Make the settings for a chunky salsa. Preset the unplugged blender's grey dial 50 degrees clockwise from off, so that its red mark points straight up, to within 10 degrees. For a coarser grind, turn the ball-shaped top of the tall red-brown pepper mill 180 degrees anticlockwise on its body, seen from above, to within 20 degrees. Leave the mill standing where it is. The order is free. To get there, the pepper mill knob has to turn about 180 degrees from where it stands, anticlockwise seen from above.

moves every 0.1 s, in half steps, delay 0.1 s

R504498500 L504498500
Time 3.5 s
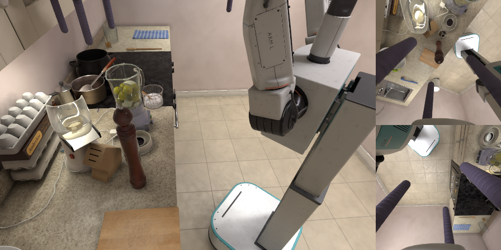C542 R549551456500600500434500425116e629521503 L441551386500600500566500575116e537513381

R496510497501512502500
R483528493502530504500
R471542490504542505500e482502495
R464550486505552506500e480500490 L503498501
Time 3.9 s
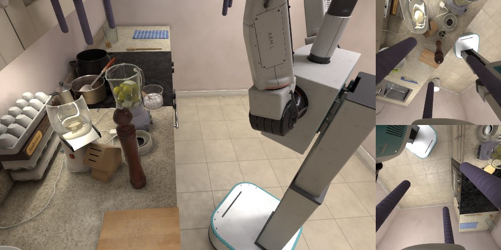C542 R545557455498600502420500439116e626521502 L441551386500600500566500575116e537513381

R463552484504556507491e477500489
R462554485503556510500e478500486
R460556486503558512483e476500487
R462556485502560513500e475498481
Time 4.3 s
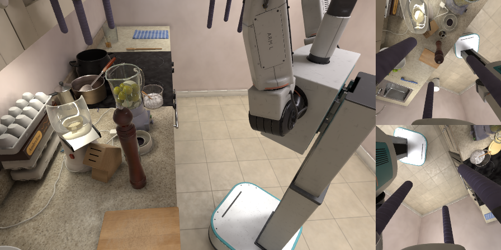C542 R535569451494600507402496479099e621521499 L441551386500600500566500575116e537513381

R461556488501560511500e474498479
R460558486500560513492e474496475
R458560487500562513500e473496473
R460558486500562513492e472498469
